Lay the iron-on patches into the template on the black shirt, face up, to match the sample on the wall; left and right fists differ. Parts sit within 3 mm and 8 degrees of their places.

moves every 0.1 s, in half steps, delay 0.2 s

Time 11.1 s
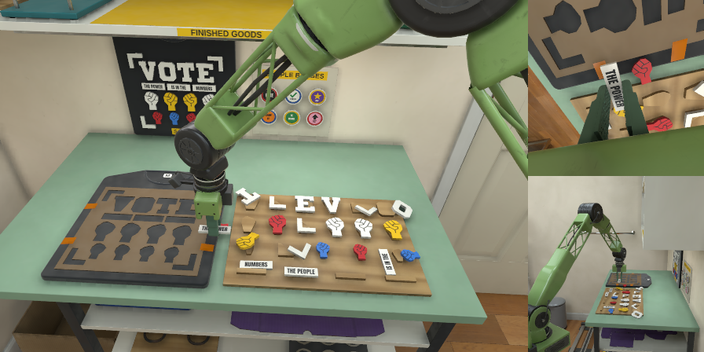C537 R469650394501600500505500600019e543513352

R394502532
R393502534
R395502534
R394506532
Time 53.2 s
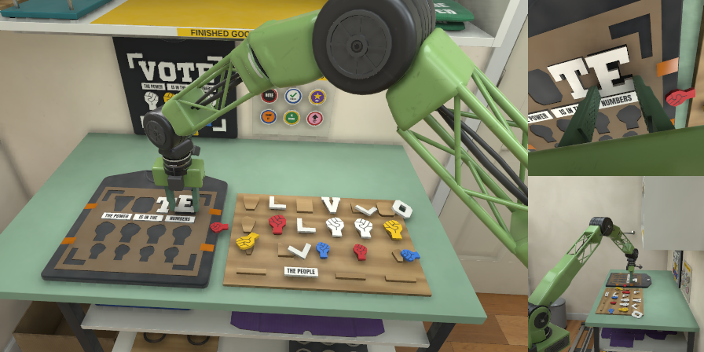C537 R452656418500600500600500495050e534530366

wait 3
R500506500
R500510500
R500512500
R500508500
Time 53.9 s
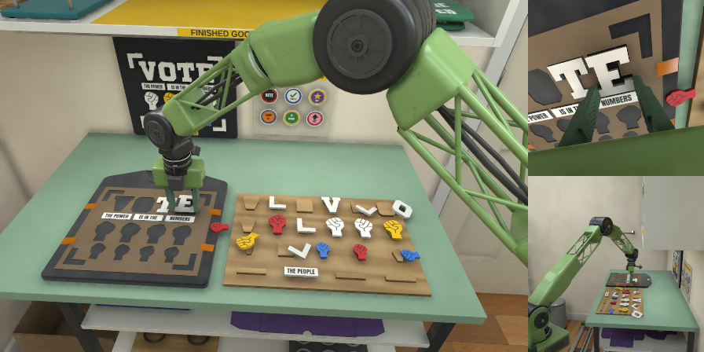C537 R452656418500600500600500495050e534530366

R500508500
hold
hold
R500500500
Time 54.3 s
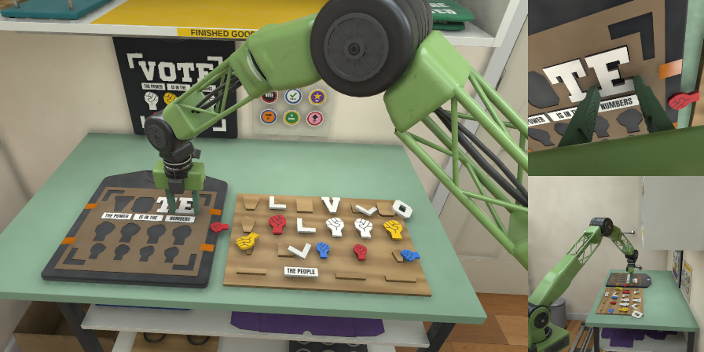C537 R452658418500600500600500495050e534531366

hold
hold
R500500500500500500504
hold
hold
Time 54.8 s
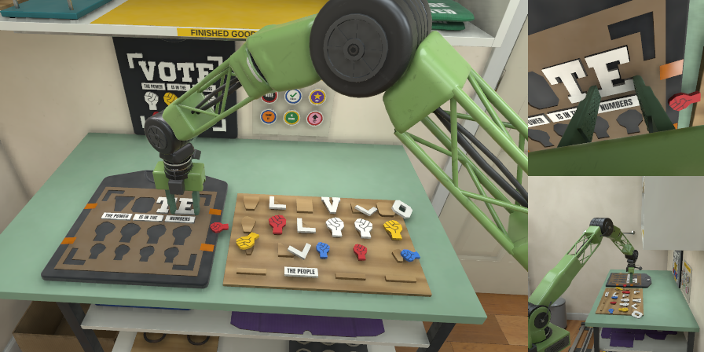C537 R452658418500600500600500495050e534531366

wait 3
R500490500
R502476501
R512466502
R524466503500500500505
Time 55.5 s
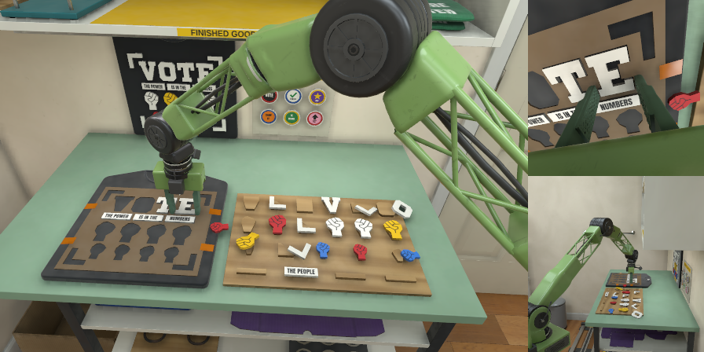C537 R452658418500600500600500495054e534531366

R546470506
R567476508
R588482513
R603490513
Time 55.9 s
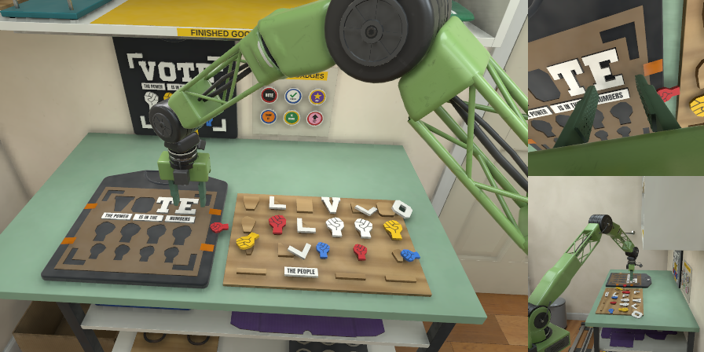C537 R458651418500600500600500495058e539524365

R610494516
R608496515
R610500516
R611500514
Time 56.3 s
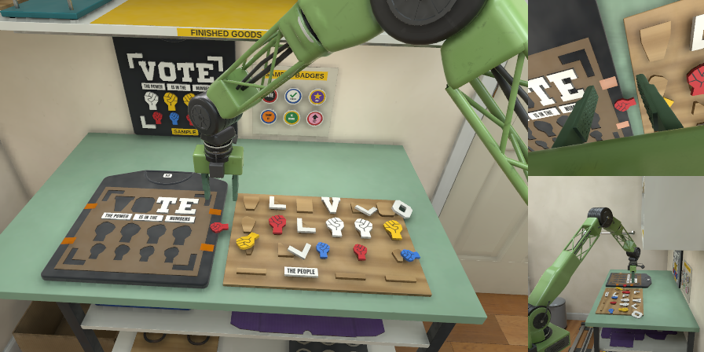C537 R481648422500600500600500495059e555511367

R611500514
R610500516
R610500516
R608500515
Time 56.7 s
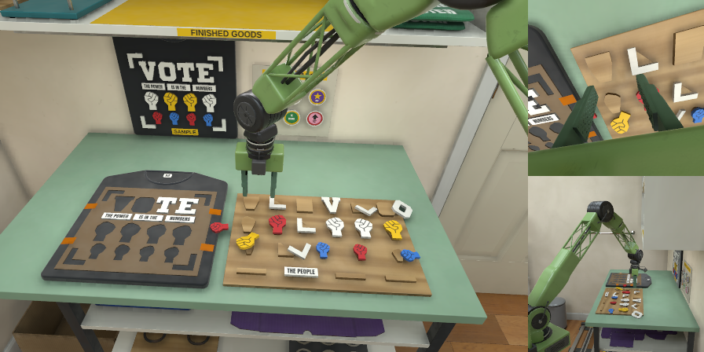C537 R505648425499600500600501495059e568503370

R608502515
R608508515
R599514512
R582518511
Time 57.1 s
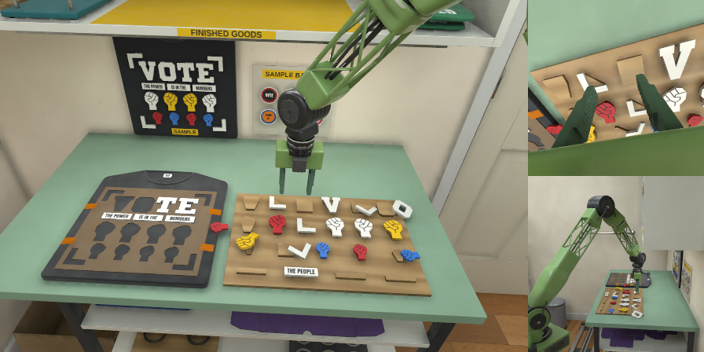C537 R526648428499600500600501495059e578498372

R562520509
R546520506
R529516503
R516510503
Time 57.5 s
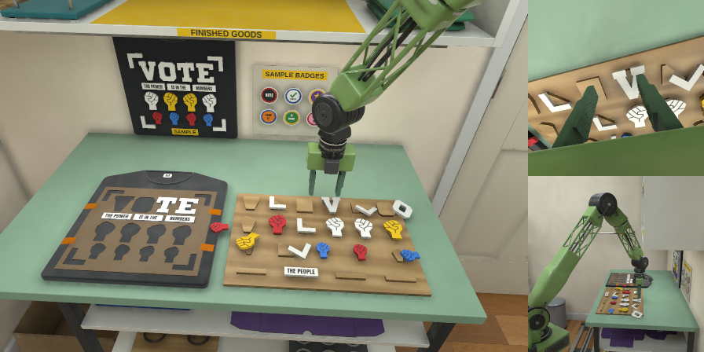C537 R544652430500600500600500495059e586496376

hold
hold
hold
R500508500
